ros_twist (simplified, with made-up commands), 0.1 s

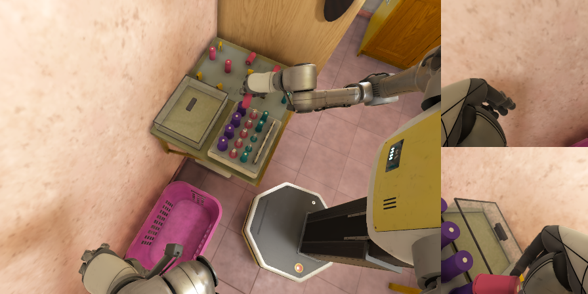R 486 -286 192, 23 -27 -94, 95 28 15, 14, tips 15 29 134, 16 70 135, 7 48 68, -12 47 60. L 580 345 380, 0 0 -100, -100 0 0, 104, tips 9 10 133, 25 -112 135, 6 -113 135, -11 -113 131. Base. Camera 426 245 950, 10 -36 -93, -93 -35 3

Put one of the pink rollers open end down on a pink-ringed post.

right_twist: {linear: {x: -0.032, y: 0.156, z: 0.011}, angular: {x: -0.67, y: -0.21, z: 0.18}}
right_gripper: {position: 0.000}
right_thumb: {thumb_x: 0.000, thumb_y: 0.000, thumb_z: 0.000}
right_index: {index_x: 0.000, index_y: 0.000, index_z: 0.000}
right_middle: {middle_x: 0.000, middle_y: 0.000, middle_z: 0.000}
right_ring: {ring_x: 0.000, ring_y: 0.000, ring_z: 0.000}
left_twist: {linear: {x: 0.000, y: 0.003, z: -0.001}, angular: {x: 0.00, y: 0.00, z: 0.00}}
left_gripper: {position: 0.104}
left_thumb: {thumb_x: 0.000, thumb_y: 0.000, thumb_z: 0.000}
left_index: {index_x: 0.000, index_y: 0.000, index_z: 0.000}
left_middle: {middle_x: 0.000, middle_y: 0.000, middle_z: 0.000}
left_ring: {ring_x: 0.000, ring_y: 0.000, ring_z: 0.000}
cmd_vel: {linear: {x: 0.000, y: 0.000}, angular: {z: 0.00}}
